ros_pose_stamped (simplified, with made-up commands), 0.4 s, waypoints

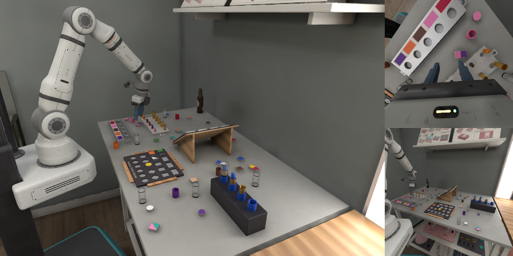R 485 60 74, -12 18 -98, 86 51 -1, 47. Base. Camera -196 -1058 567, 63 66 -40, 72 -69 1
pose: {position: {x: 0.4852, y: 0.0601, z: 0.0743}, orientation: {x: -0.492, y: -0.864, z: -0.049, w: 0.097}}
gripper: {position: 0.0467}
base: {forward: 0.0000, left: 0.0000, turn_left: 0.000}

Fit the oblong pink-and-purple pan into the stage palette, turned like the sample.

pose: {position: {x: 0.5064, y: 0.0969, z: 0.0468}, orientation: {x: -0.477, y: -0.871, z: -0.058, w: 0.106}}
gripper: {position: 0.0473}
base: {forward: 0.0000, left: 0.0000, turn_left: -0.001}
